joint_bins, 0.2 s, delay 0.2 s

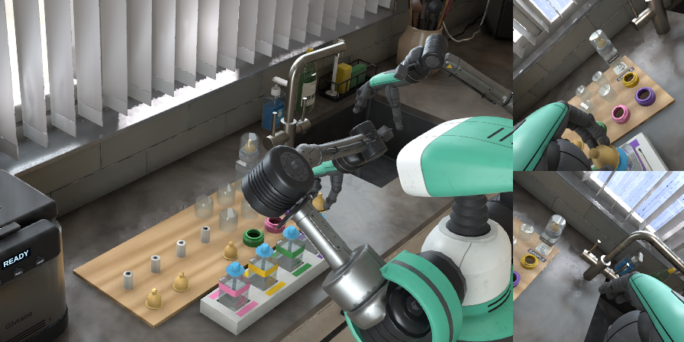R joints 137 81 -95 112 -91 87 -149, 463 -348 253, 0 0 -100, 100 0 0, 96, tips 15 -12 123, 21 106 124, 4 106 125, -13 107 122, -28 104 102. L joints 134 12 -101 109 86 -81 97, 422 -81 156, 0 1 -100, -100 -1 0, 21, tips 15 -27 124, 24 -62 126, 6 -64 125, -10 -43 56, -22 -42 51. Torso joints 231. Base. Camera -422 1208 1131, 53 -67 -51, -76 -65 7

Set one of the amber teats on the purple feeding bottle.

128 128 128 128 128 128 128 255 128 128 128 128 128 128 128 128 128 128 128 128 128 128 128 127 128 127 128 127 129 129 16 128 128 128 128 128 128 128 128 128 128 128 128 128 128 128 128 128 128 128
